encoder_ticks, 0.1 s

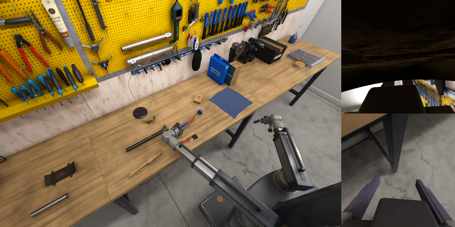R joints 40 8 8 0 -61 0, 457 -511 784, 37 -31 -88, -64 -77 1, 80. L joints 14 119 130 72 -92 89, 728 107 921, 20 -93 -30, 98 21 0, 13. Torso joints 504. Camera 189 589 1930, 54 -33 -78, -54 -84 -1
2502,8,8,2045,1350,2045,80,2209,119,130,2871,1003,3065,13,504

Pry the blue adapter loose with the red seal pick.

2501,8,8,2045,1350,2045,80,2208,120,131,2865,1003,3067,1,504
